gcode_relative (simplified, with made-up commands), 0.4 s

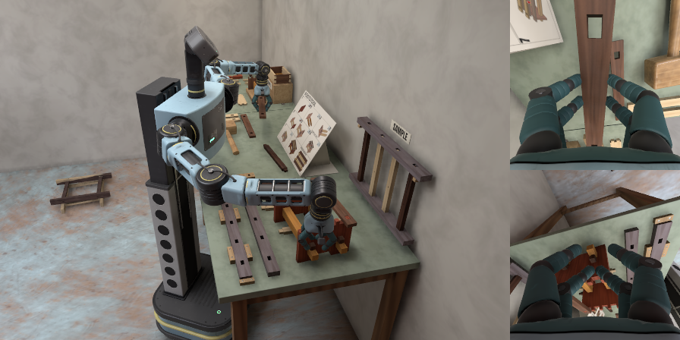R 582 -322 195, -6 21 -98, -96 -29 0, 35, tips 18 -25 131, 19 25 131, -19 8 131, -19 -8 131. L 81 688 153, 0 1 -100, -94 -34 0, 29, tips 19 22 130, 19 -23 131, -19 -23 131, -19 22 130. Base. Camera 702 -1229 1010, -28 80 -53, 95 33 0

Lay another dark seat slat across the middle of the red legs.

T1 G91 G1 X0.0 Y-0.3 Z-0.1 A0.0 B0.0 C0.0 S34.3
T2 G91 G1 X35.6 Y-62.0 Z80.0 A-0.2 B0.0 C-13.9 S14.4
